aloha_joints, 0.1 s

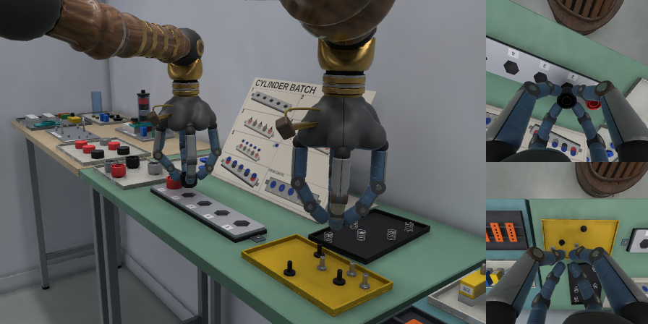R joints 81 61 -109 115 56 -86 -5, 519 -385 114, 0 0 -100, 71 70 0, 18, tips 0 -19 179, 18 0 178, 0 19 179, -18 0 178. L joints -84 57 110 108 -51 -84 -55, 522 66 69, 1 0 -100, -92 39 -1, 35, tips 0 27 178, 27 0 178, 0 -28 178, -27 0 178. Torso joints 550. Base. Camera 11 -828 371, 58 77 -26, 80 -60 1
[-1.473, 0.991, 1.928, 1.894, -0.898, -1.463, -0.965, 0.18, 0.000, 0.027, 0.178, 0.027, 0.000, 0.178, 0.000, -0.028, 0.178, -0.027, 0.000, 0.178, 1.419, 1.065, -1.910, 1.999, 0.969, -1.510, -0.092, 0.09, 0.000, -0.019, 0.179, 0.018, 0.000, 0.178, 0.000, 0.019, 0.179, -0.018, 0.000, 0.178, 0.550, 0.000, 0.000, 0.000]

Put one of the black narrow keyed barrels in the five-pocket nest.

[-1.466, 0.979, 1.942, 1.858, -0.894, -1.440, -0.931, 0.10, 0.000, 0.019, 0.175, 0.016, -0.001, 0.173, 0.000, -0.016, 0.173, -0.017, 0.000, 0.173, 1.418, 1.064, -1.909, 1.999, 0.969, -1.510, -0.092, 0.09, 0.000, -0.019, 0.179, 0.019, 0.000, 0.178, 0.000, 0.019, 0.179, -0.019, 0.000, 0.179, 0.550, 0.000, 0.000, 0.000]
